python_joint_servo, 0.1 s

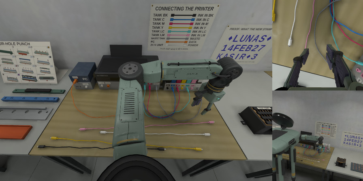R joints -8 96 83 103 -97 -96 -23, 588 -341 88, 0 0 -100, 95 30 0, 50. Torso joints 617. Base. Head 0 45. Camera 237 0 569, 71 0 -71, 0 -100 0
arm.servo_j([-0.146, 1.673, 1.451, 1.796, -1.694, -1.668, -0.399])
arm.gripper.move(0.050)
torso.move(0.617)
base.move(0.000, 0.000, 0.000)
head.move(0.000, 0.786)

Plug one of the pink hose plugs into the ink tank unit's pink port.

arm.servo_j([-0.017, 1.656, 1.469, 1.750, -1.669, -1.655, -0.293])
torso.move(0.618)
